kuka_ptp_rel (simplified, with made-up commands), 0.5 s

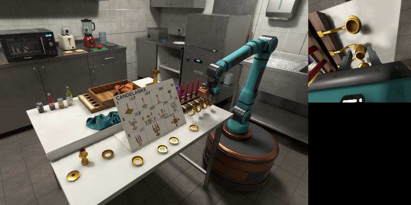R joints -69 -12 120 -3 72 -7, 238 421 83, 5 -1 -100, -97 23 -5, 46. Base. Camera -102 1548 663, 51 -72 -47, -81 -59 2

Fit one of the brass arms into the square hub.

PTP_REL {A1 -0.09, A2 -0.03, A3 -0.24, A4 0.05, A5 0.36, A6 0.06}
GRIP(0.0)
